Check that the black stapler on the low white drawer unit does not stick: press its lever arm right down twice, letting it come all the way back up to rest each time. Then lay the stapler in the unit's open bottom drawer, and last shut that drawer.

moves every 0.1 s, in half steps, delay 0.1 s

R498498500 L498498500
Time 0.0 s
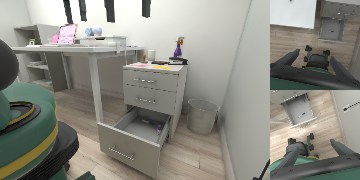C520 R490482341500600500582500442110e429427293 L424472416500600500582500442110e368431369

B501501504
B504504513
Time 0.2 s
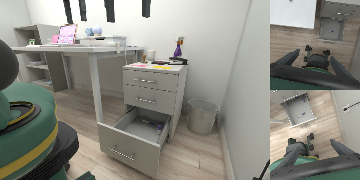C520 R490483341500600500582500442110e429427294 L424472416500600500582500442110e368431369

R498496500 B507509525
B510513538
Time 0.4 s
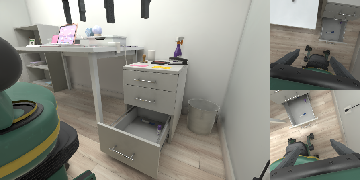C520 R489483347500600500584501445110e430427298 L420472420500600500584500445110e365431371

B513517549
B516520559
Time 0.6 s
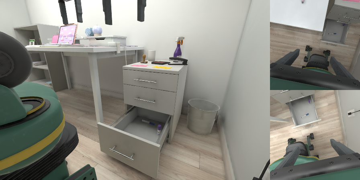C520 R484482359500600500588500452110e429427306 L410472427500600500587500452110e360431374

B518522566
B519524572
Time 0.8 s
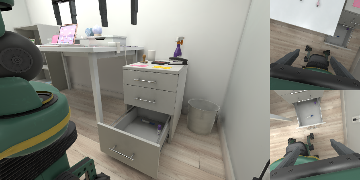C520 R478482375500600500592500461110e428427316 L397472435500600500592500461110e352431377

L498496498 B520526575
B520526575
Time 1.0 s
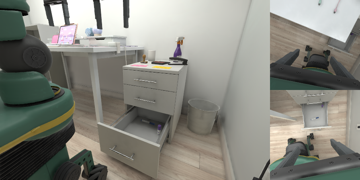C520 R468483393500600500596500471110e425427329 L381472443500600500596500471110e343431380

B519525573
B518524570
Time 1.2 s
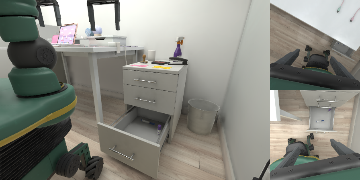C520 R456482409500600500598500482110e421427340 L364472449500600500598500482110e333431382

B517521564
B515518555
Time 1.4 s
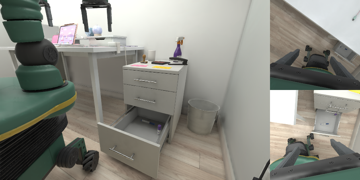C520 R444482422500600500600500492110e416427350 L349472452500600500600500492110e325431383

B512515545
B509512534
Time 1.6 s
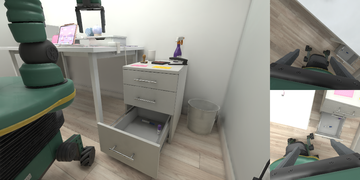C520 R435482430500600500600500499110e412427356 L337472454500600500600500499110e319431383

B506507521
B504502509
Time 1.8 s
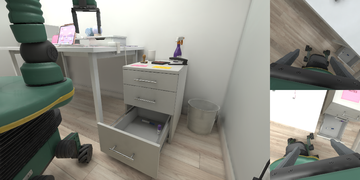C520 R429482434500600500600500503110e410427360 L331472454500600500600500503110e315431383

B508495505
B519486508
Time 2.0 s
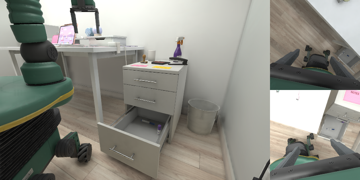C520 R429482435500600500600500504110e411427361 L331471455500600500600500504110e316431384

B531478513
B540473517
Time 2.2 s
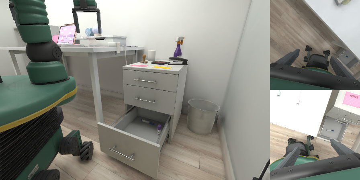C520 R432482443500600500600500506110e415427369 L333472461500600500600500506110e320431390

B543470518
B541472518
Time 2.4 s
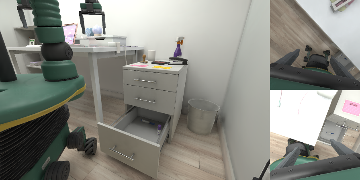C520 R436482456500600500600500508110e420427380 L337472470500600500600500508110e325431398

B535477515
B524484511
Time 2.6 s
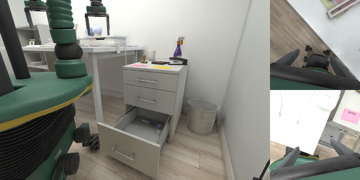C520 R439483466500600500599500511110e425427390 L340472478500600500599500511110e329431406

B511493505
hold
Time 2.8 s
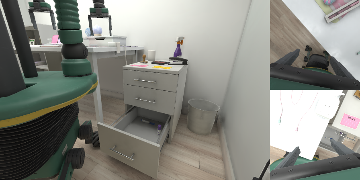C520 R440483470500600499599501512110e426427393 L341472481500600499599500512110e330431408

hold
hold
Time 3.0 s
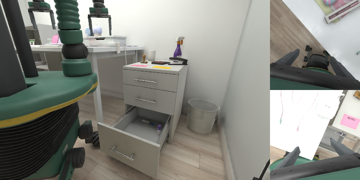C520 R439482469500600500599500512110e426427393 L339472480500600500599500512110e329431408

hold
hold
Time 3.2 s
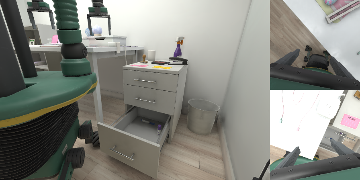C520 R439482469500600500599500512110e426427393 L339472480500600500599500512110e329431408

hold
hold
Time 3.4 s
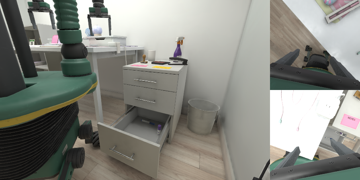C520 R439482469500600500599500512110e426427393 L340472480500600500599500512110e330431408

hold
R527488512504512496460
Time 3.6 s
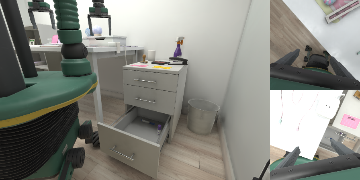C520 R439482469500600500599500512110e426427393 L340472480500600500599500512110e330431408

R558480529510522495460
R581476539515530493460
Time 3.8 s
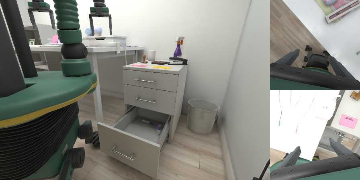C520 R445481472502600503600498504090e426427395 L340472480500600500599500512110e330431408

R589474544517534491460
R591474542517536491460
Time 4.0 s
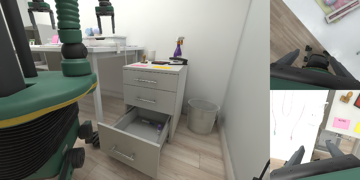C520 R454478477505600508600496492061e427427399 L340472480500600500599500512110e330431408

R591478542517536491460
R593484538517538491460
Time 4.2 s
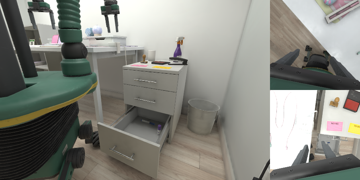C520 R463476481509599513598494479033e428427403 L340472480500600500599500512110e330431408

R593488536517538489467
R593492534517536489500
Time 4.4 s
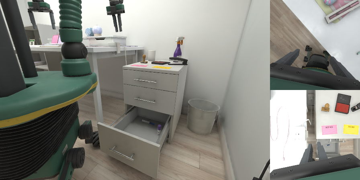C520 R473475485513598516594493465004e430428406 L340472480500600500599500512110e330431408

R594494532519536490500
R594500528519536490500
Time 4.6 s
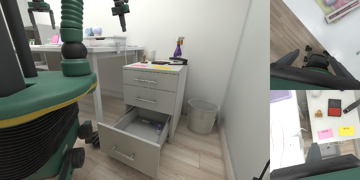C520 R483475489519596520588493453000e432429410 L340472480500600500599500512110e330431408

R594504524517536491500
R594510522517536491500
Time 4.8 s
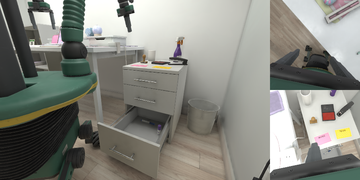C520 R492476492524594523581493442000e433429413 L340472480500600500599500512110e330431408

R594514522519538492500
R595520518519538490500
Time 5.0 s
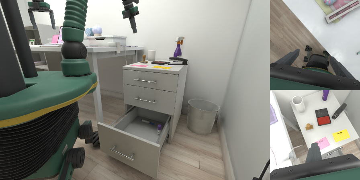C520 R502478495529592525572495431000e436431417 L340472480500600500599500512110e330431408

R595522514519536490500
R593528512517536491500
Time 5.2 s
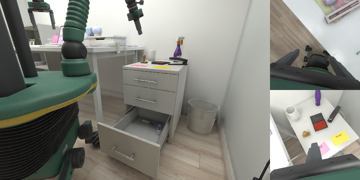C520 R512480497536590526563498422000e438432420 L340472480500600500599500512110e330431408

R594532508517536491500
R594538506519536492500
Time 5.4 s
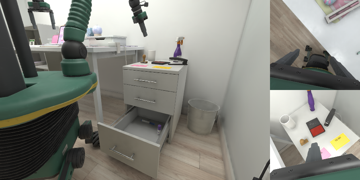C520 R522484498541588526552501415000e441434424 L340472480500600500599500512110e330431408

R596542504519538492500
R594544502517538491500
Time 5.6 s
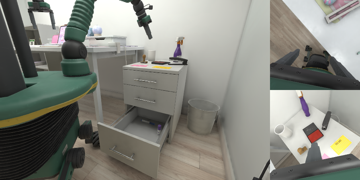C520 R532489499546585525540505409000e444436428 L340472480500600500599500512110e330431408

R594546500517536489500
R592548500519536490500
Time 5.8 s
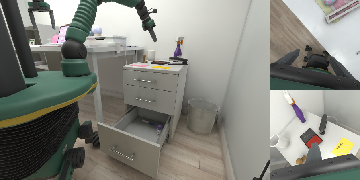C520 R542494499552582523528509405000e447440432 L340472480500600500599500512110e330431408

R594548500519536492500
R592548500517536491500
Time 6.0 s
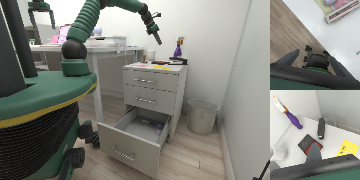C520 R552499499557579521516515402000e451444437 L340472480500600500599500512110e330431408

R588546500517534491500
R574538500515530491500
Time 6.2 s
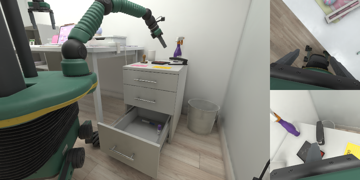C520 R561504499561577518504520402000e456450441 L340472480500600500599500512110e330431408

R560530499513524493500
R534516499508514497500
